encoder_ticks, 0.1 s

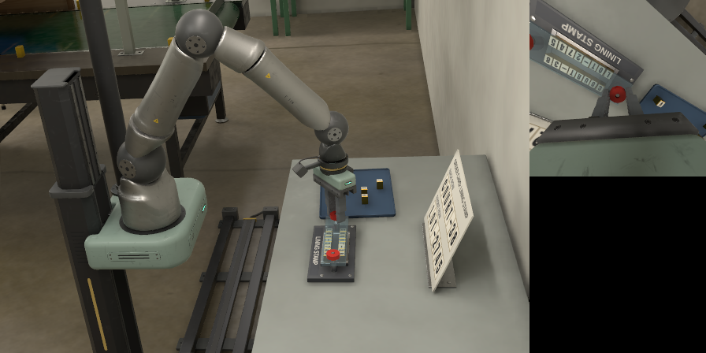R joints 24 28 27 115 -19 41 158, 495 -13 62, 0 0 -100, -60 80 0, 28. Torso joints 464. Base. Camera 596 -1552 977, -15 87 -46, 99 12 -9
2316,2368,2350,3358,1837,2513,3840,28,464,0,0,2048

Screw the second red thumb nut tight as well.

2310,2367,2344,3356,1843,2513,3859,0,465,0,0,2048
